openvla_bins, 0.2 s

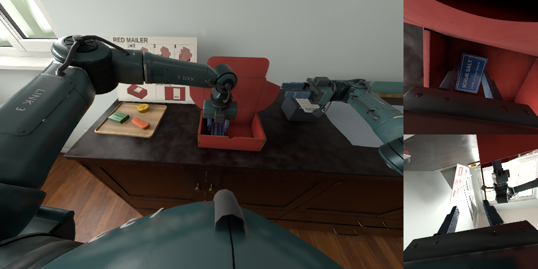R 320 -168 505, -97 -11 20, -21 70 -68, 55. L 64 -25 537, 2 62 78, 99 7 -8, 51. Base. Head 9 46. Camera 400, 0 -70 -72

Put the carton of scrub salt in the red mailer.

128 128 128 128 128 128 128 128 131 131 128 128 128 156 128 128 128 128 128
